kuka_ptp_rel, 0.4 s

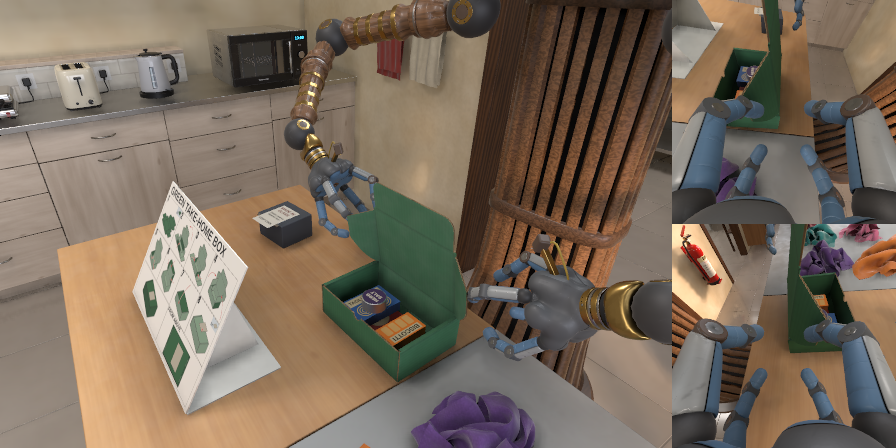R joints 81 81 -123 115 133 -43 51, 479 -216 961, -1 83 -55, 61 -43 -67, 84, tips 0 -52 179, 50 2 178, 0 52 179, -52 0 179. L joints 85 51 -101 110 103 -76 68, 505 182 961, -11 -82 -56, -65 -36 67, 84, tips 0 52 179, 50 -2 178, 0 -52 179, -52 0 179. Torso joints 423. Base. Camera 1117 470 1487, -55 -67 -50, -77 64 -1

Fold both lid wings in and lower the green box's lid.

R: PTP_REL {A1 -7.16, A2 5.55, A3 -2.99, A4 4.36, A5 -4.20, A6 14.61, A7 15.71}
R: GRIP(84.2)
R: SET_index({index_x 0.9, index_y -0.8, index_z 0.6})
L: PTP_REL {A1 -2.57, A2 0.06, A3 -0.91, A4 4.63, A5 -8.83, A6 6.38, A7 15.18}
L: GRIP(83.9)
L: SET_index({index_x 1.1, index_y 1.5, index_z 0.5})
